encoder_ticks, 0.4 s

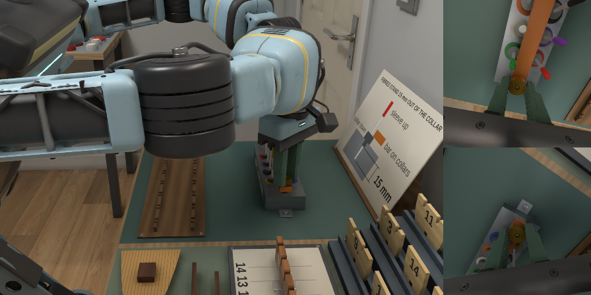R joints 126 10 -99 75 98 -84 111, 562 -21 904, 0 0 -100, -73 -68 0, 25. L joints 128 30 -103 87 99 -82 -31, 563 156 903, -1 0 -100, -100 -5 1, 24. Torso joints 378. Base. Camera 418 -710 1303, 4 90 -44, 100 -4 0
3476,2164,918,2898,3168,1092,3308,25,3509,2388,871,3041,3175,1118,1691,24,378,0,0,2048

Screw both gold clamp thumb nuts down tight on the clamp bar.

3493,2160,893,2898,3191,1110,3885,0,3495,2393,894,3046,3161,1108,1126,0,378,0,0,2048
